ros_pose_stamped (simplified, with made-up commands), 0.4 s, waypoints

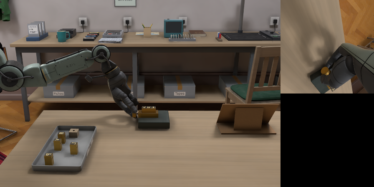R 760 106 43, 62 -57 -54, 0 68 -73, 14, tips 19 32 149, 21 77 150, 8 53 89, -13 49 79. Base. Camera 825 -1101 550, -3 94 -33, 100 3 -1
pose: {position: {x: 0.7596, y: 0.1061, z: 0.0427}, orientation: {x: -0.131, y: 0.867, z: -0.376, w: 0.300}}
gripper: {position: 0.0136}
thumb: {thumb_x: 0.0190, thumb_y: 0.0320, thumb_z: 0.1486}
index: {index_x: 0.0205, index_y: 0.0767, index_z: 0.1505}
middle: {middle_x: 0.0082, middle_y: 0.0527, middle_z: 0.0892}
ring: {ring_x: -0.0133, ring_y: 0.0485, ring_z: 0.0794}
base: {forward: 0.0000, left: 0.0000, turn_left: 0.000}

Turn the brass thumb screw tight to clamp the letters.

pose: {position: {x: 0.7599, y: 0.1043, z: 0.0437}, orientation: {x: -0.093, y: 0.907, z: -0.265, w: 0.314}}
gripper: {position: 0.0000}
thumb: {thumb_x: 0.0215, thumb_y: 0.0521, thumb_z: 0.1434}
index: {index_x: 0.0236, index_y: 0.0596, index_z: 0.1443}
middle: {middle_x: 0.0082, middle_y: 0.0528, middle_z: 0.0842}
ring: {ring_x: -0.0133, ring_y: 0.0485, ring_z: 0.0754}
base: {forward: 0.0002, left: 0.0000, turn_left: 0.000}
